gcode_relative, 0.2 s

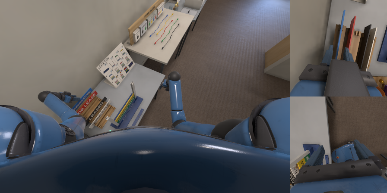R 502 -198 242, 14 2 -99, -35 -93 -7, 94. L 462 591 203, 37 -20 -91, -49 -87 -1, 36. Base. Camera 92 -2 977, 43 -1 -90, -3 -100 0

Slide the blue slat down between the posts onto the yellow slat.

T2 G91 G1 X0.0 Y0.0 Z-5.0 A0.0 B-0.3 C0.0 S36.3
